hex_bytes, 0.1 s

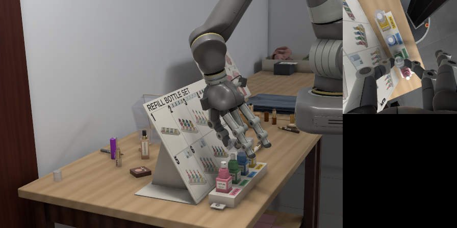R 154 393 1290, 24 96 11, 59 -5 -81, 19, tips 0 -24 175, 30 98 175, 0 19 177, -30 98 175. Base. Camera 543, -1 24 97, 100 3 0

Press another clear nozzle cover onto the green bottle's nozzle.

7F481380B800800800FA580082E7D98008008008007BA7C0800800800800800800
